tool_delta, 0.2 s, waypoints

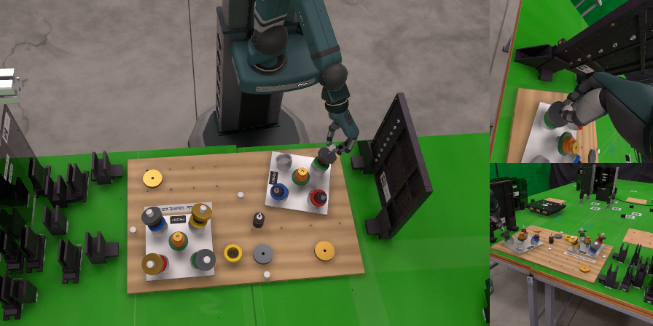R 339 1321 787, -28 94 -18, 80 13 -59, 11, tips 15 32 124, 21 57 126, 4 58 125. Base. Camera 1448, 5 88 48, 100 -6 0

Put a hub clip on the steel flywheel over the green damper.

R501502504501499498489t501507498i500495499m500497499 B500500500
